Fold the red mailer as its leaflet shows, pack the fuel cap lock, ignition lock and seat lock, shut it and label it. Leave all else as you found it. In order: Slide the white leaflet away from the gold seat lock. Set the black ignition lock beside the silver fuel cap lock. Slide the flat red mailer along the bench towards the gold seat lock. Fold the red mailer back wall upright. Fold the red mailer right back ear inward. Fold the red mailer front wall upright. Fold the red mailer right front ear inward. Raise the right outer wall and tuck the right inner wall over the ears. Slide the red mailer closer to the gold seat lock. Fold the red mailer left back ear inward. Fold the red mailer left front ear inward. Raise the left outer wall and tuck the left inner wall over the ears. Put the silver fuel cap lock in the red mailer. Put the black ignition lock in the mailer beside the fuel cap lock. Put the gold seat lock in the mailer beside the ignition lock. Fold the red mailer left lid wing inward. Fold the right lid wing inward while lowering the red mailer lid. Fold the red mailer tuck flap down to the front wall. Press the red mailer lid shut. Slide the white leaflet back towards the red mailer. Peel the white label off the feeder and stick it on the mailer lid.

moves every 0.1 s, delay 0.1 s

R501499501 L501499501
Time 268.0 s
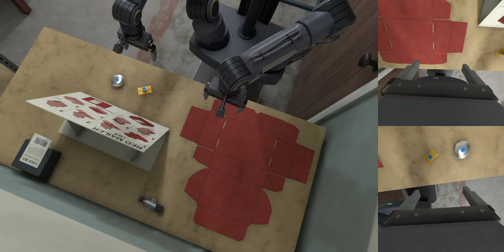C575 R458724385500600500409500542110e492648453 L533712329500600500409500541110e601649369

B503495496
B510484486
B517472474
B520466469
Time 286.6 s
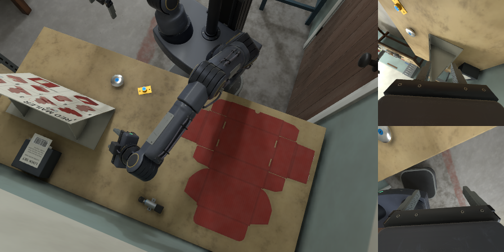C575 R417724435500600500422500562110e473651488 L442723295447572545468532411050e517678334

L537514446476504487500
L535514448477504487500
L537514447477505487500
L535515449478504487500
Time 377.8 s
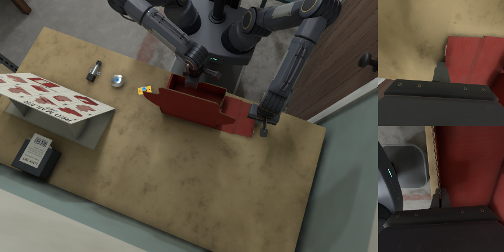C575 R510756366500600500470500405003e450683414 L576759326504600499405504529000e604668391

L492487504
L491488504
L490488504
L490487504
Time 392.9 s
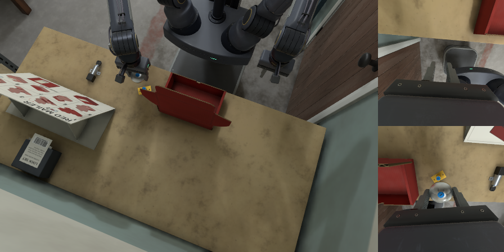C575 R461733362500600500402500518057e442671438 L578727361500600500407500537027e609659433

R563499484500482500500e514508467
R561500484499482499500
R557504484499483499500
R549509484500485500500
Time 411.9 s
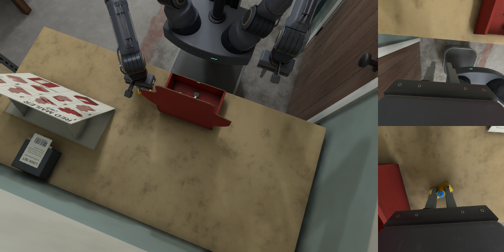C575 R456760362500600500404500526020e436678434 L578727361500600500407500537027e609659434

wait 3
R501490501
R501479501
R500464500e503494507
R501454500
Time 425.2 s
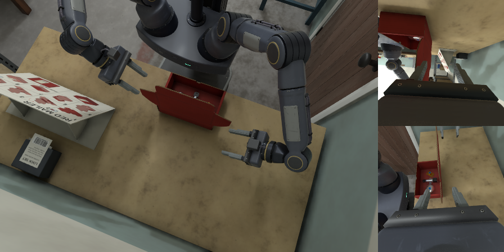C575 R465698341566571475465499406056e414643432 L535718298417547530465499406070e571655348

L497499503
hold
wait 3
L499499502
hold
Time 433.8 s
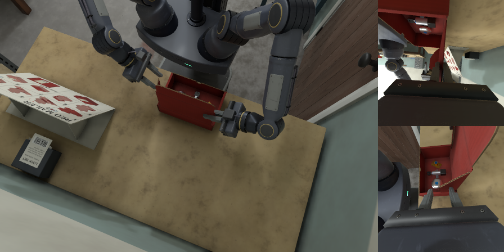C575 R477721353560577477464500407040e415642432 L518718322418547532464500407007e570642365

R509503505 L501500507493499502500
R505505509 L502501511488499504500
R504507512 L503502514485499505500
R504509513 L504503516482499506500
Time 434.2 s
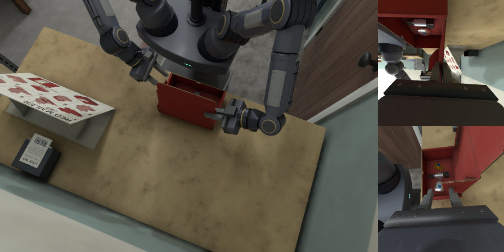C575 R482722355560577478465500406040e416642431 L519718324416547527465490407007e571641368

R505511513 L505505517480500507500
R505511512 L505506517480500507500
R505513512 L505508517480500508500
R504514511 L505509516480500508500
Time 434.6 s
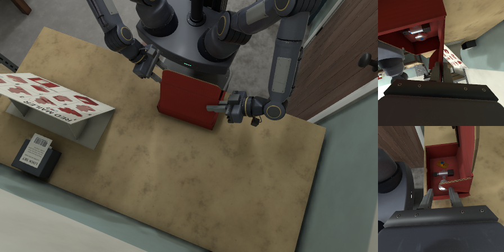C575 R484727361560577477465500406040e416642432 L522720331411543513468458415007e574638377

R503515510 L505511516480500508500
R500508507499500501460 L505512514480500507500
R496495504498500503500 L504512513481500507500
R491480502497501506500 L504511511484500506500
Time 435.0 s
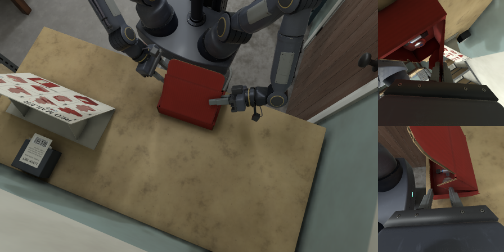C575 R485732364560577477465500406040e415643432 L524724336407536503473435429007e575638378

R487466501496502509500 L503509508488500505500
R490457502496503511500 L502505505493500503500
R501451503498503511500
R513451503499502510500
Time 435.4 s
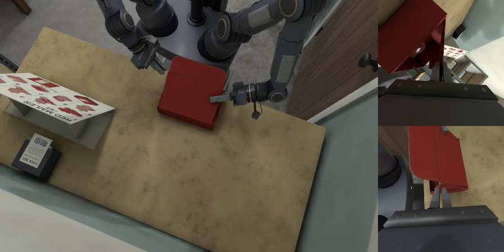C575 R480719364549582471463490408000e423636445 L525728339404529496478421442007e577640375

R523451502499502511500 L500500501
R533463499499502510500
R544478496499501509500
R550492493500501508500
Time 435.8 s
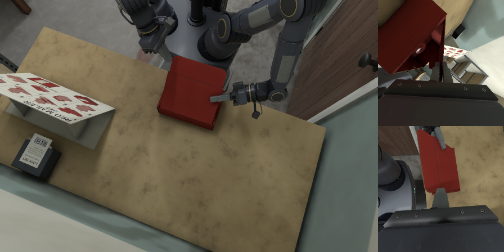C575 R489700365535588469462483409000e429634448 L525728339404529496478421443007e577640374

R553498491500502507500
R553502491500502507500
R551504491500501508500
R543510491501501509500
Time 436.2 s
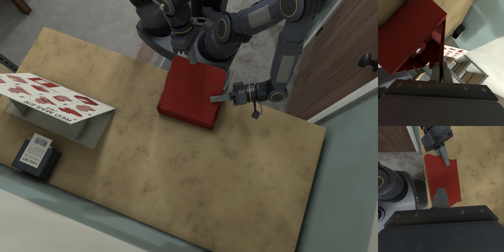C575 R511699361524592469462479410000e437634428 L525728339404529496478421443007e577640375

R528520491503502511500
R512523492504502511500
R505518495504501508500
R501511498503500505500
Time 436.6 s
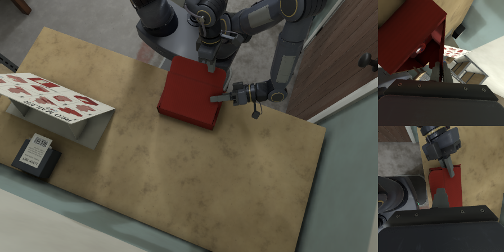C575 R524707356507596473464477410000e455638411 L525728339404529496478421443007e577640375

hold
R500500501
hold
hold
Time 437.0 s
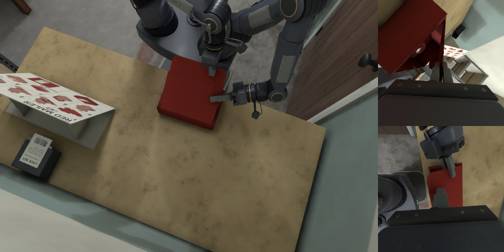C575 R525709356504597475465478409000e456638410 L525728339404529496478421442007e577640374

R500504504501500503500
R501510508503499506500 L500500501500499500500
R502517511505499507500 L500500500500498500500
R501522511506499506500 L500500500500497500500
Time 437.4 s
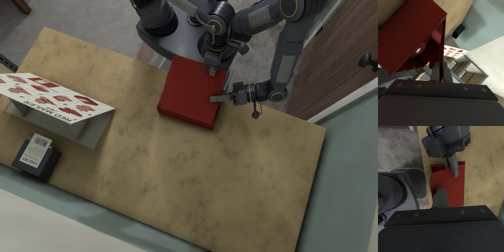C575 R525712357499597478467478408000e459639409 L525728340404529496478421442007e577640374

R500527509506499503500
R499529505506499500500 L499498499501498501500
R497529499505500499500
R496528493
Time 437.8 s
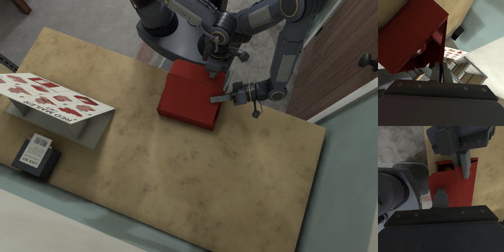C575 R526723359496599486469486406000e462643403 L525729339405530494479421442007e577640374

R494523488
R494518487 L500497502500499501500
R495515493499500501500 L500499503497500502500
R497513500498500501500 L501502506494500504500
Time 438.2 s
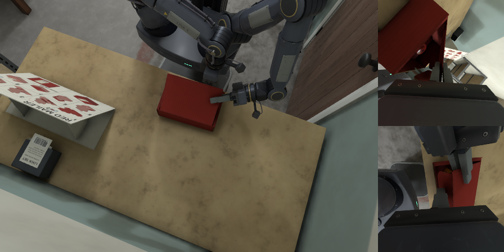C575 R524730355496599487469486406000e463645399 L525729339405529492480420444007e577640374

R499512504497500501500 L501505507491500504500
R500511504496501502500 L502507508490501504500
R500511504495501502500 L502509508488501505500
R500511503495500501500 L502510508487501505500
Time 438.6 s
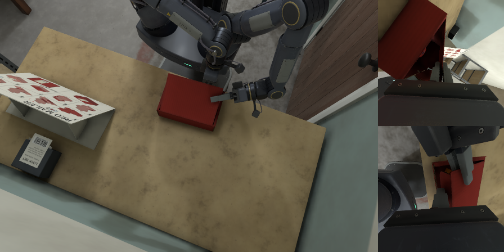C575 R525735356493598482469480407000e465645400 L525732341403522488485411457007e579643369

R500509503495500501500 L501511508488501505500
R499507502495500501500 L501510507490501504500
R499503501496500501500 L501507505494501503500
R499499500
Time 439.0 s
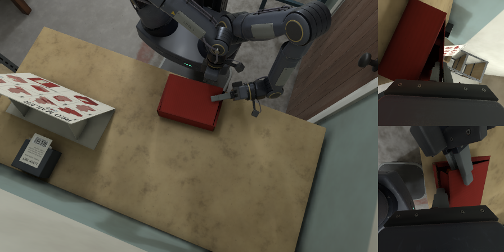C575 R525739357492597477470476408000e467645401 L526735342402515485490405470007e582648363

hold
hold
hold
R499493503499500500500
R499488506501498499500
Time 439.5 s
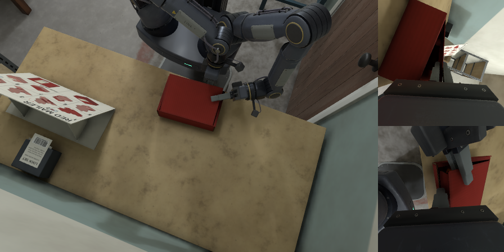C575 R525739358492597476470475408000e468645401 L526735342402515485490405470007e583649362

R497477507505498498500
R494470505510498497500
R490474494511498497500
R485486483509499497500 L500500502500501500510
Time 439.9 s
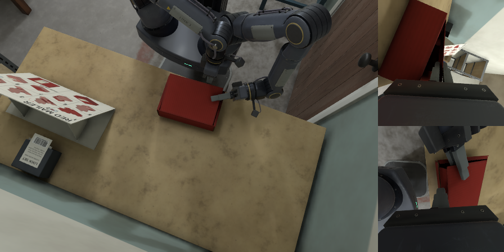C575 R524731360495598484472483406000e462643403 L526735342402515485490405471007e583649362

R484499478
R486506481
R492508489 L500500502500500501500
R497507498 L501500502
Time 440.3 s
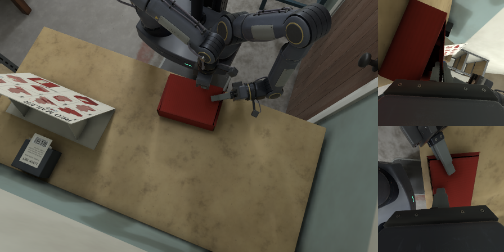C575 R518729351498600492472491404000e458646398 L526735342402515486489405471007e583649362

R500504502 L505499503
L511498504
L519496504
R499501502 L527495505
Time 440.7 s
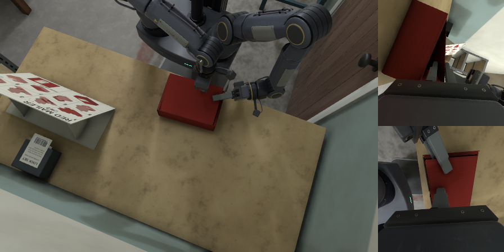C575 R517731351498600491472491404000e457647397 L529735343402515486490405471017e584649363

L531494505
R499501502 L531494506
R500504503 L533493506501500500500
R500509504e500504495 L534492505502500499500
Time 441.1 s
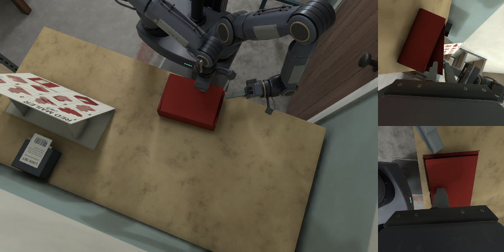C575 R517731351498600491472491404000e457647397 L543733345402515486490405471017e586648366

R500514505 L529492504502500499500
R500517505 L521493503
R500517505 L510496502501501500500
R500516504
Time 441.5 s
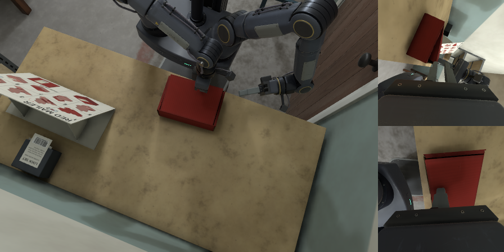C575 R518737352498600491472491404000e458648395 L554730346402516486489406468017e587648368

R500514503 L499499501500500500500
R500511502
R500508502
R500506502
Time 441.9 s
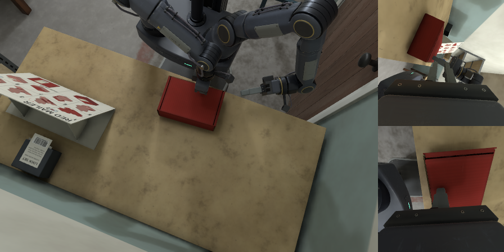C575 R518743353497600491472491404000e459650394 L554730346402516486489406468017e587648368

hold
hold
hold
R499495502501500500540 L502496501504500496537
R499486502500500500540 L505492500509500491500
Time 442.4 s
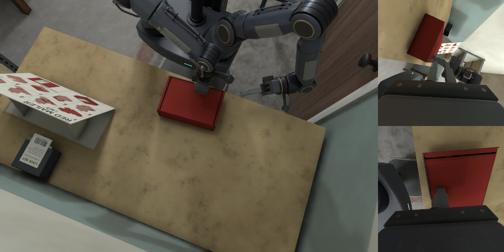C575 R518743353497600491472491404000e459650394 L554730346402516486489406468017e587648368

R496472503499501499540 L509486500515500485500
R490464505499501499540 L512482499520500480500
R473470509499503499540 L511480498523500478500
R457482513498506498540 L507480497524500477511
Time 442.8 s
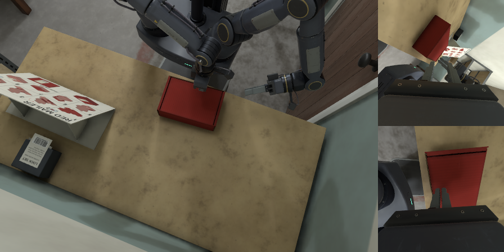C575 R516734354498600491471491405012e456646398 L558725346408538492471419449039e579638380

R448490515498508497528 L492483494524499479500
R447493517498508496500 L476486492523498483500
R446495517497507496500 L460493490519498489500
R445495517497507497500 L449497488515498494500
